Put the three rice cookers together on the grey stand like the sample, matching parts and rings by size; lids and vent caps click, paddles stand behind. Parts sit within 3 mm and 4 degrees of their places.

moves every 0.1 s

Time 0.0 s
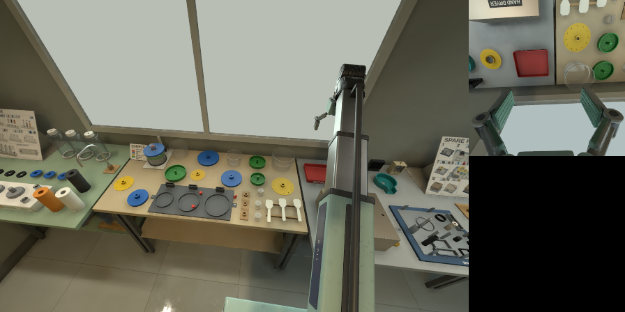C543 R602615415500600500401500513096e595567393

hold
B500502500
B500508500
B500516500
B500525500
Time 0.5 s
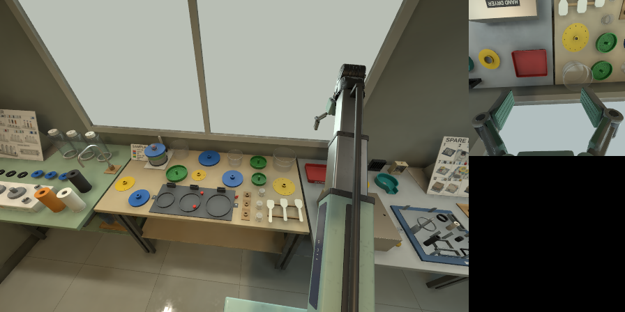C543 R602615415500600500401500513096e594567393

B499533501
B499541501
B500548501
B500554500
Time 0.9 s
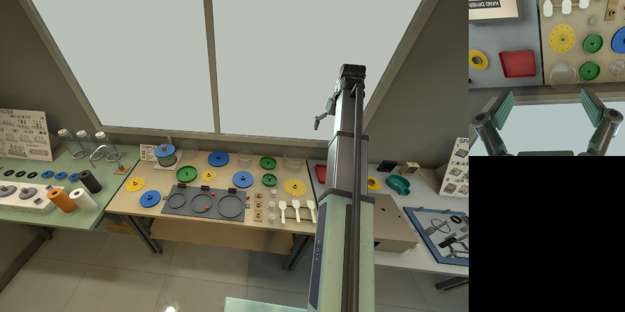C543 R602615415500600500401500513096e594567393

B499559501
B499564501
B499569501
B499572501
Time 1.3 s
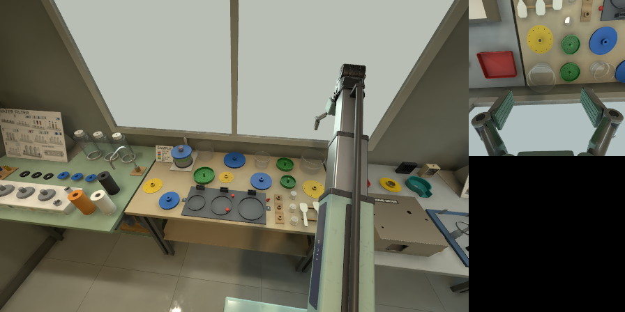C543 R602615415500600500401500513096e594567393

B500574501
B500575501
B499576501
B499576501
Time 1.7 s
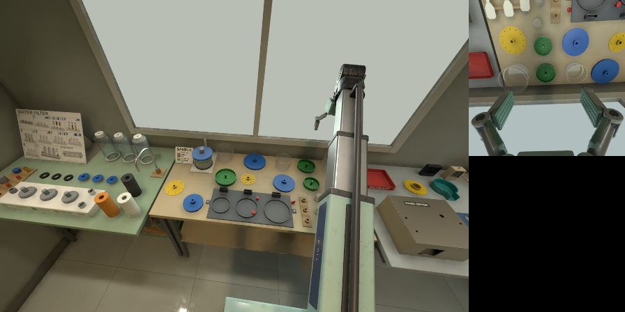C543 R602615415500600500401500513096e595567393

B500574501
B500572501
B499568501
B499564501
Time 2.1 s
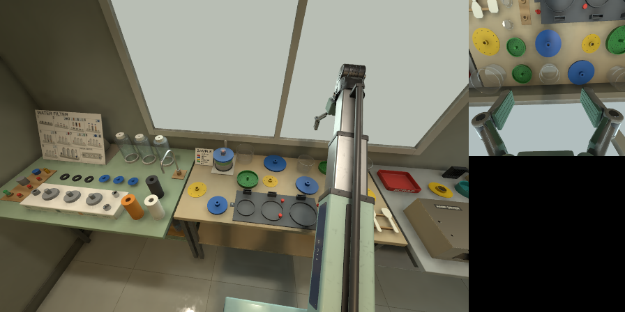C543 R602615415500600500401500513096e595567393

B500559501
B501554500
B500547500
B499540500
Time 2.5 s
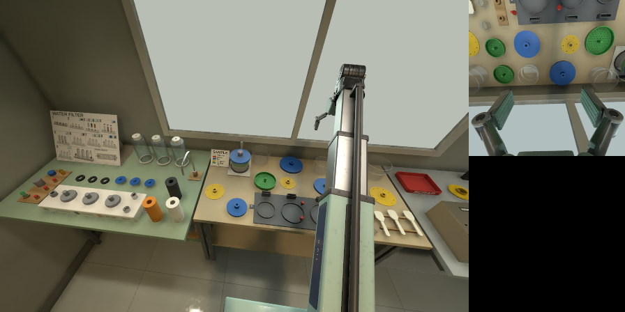C543 R602615415500600500401500513096e595567393

B500532501
B501524501
B500516500
hold
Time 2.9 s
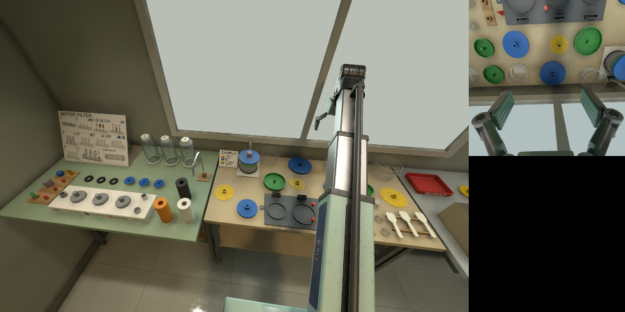C543 R602615415500600500401500513096e595567393

hold
hold
hold
hold
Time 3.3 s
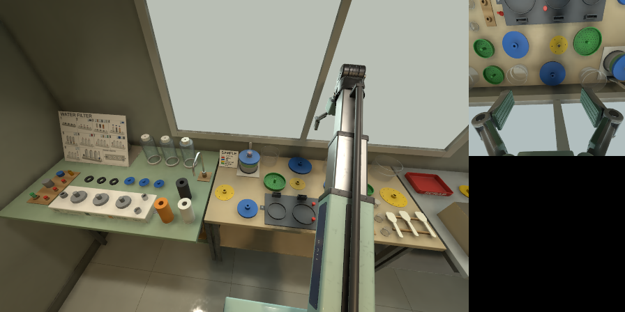C543 R602615415500600500401500513096e595567393

hold
R505509503
R510519507500500500460
R517534513500500500460
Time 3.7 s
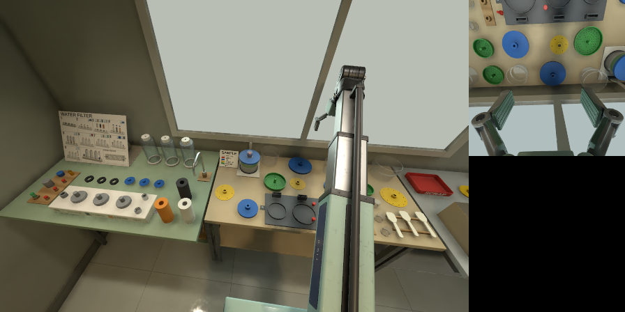C543 R603617416500600500401500513096e596569394

R522543517500500500460
R525550520500500500460
R527553521500500500460
R527554521500500500478
